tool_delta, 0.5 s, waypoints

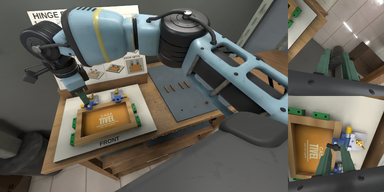R -227 311 267, 0 100 0, -65 0 76, 20. L -397 178 33, 0 100 0, -63 0 -78, 25. Base. Head -26 48. Camera 422, 0 74 67, 100 0 0

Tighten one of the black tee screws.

R500500509500500399500 L500500500500500500500 B500500500 E501500
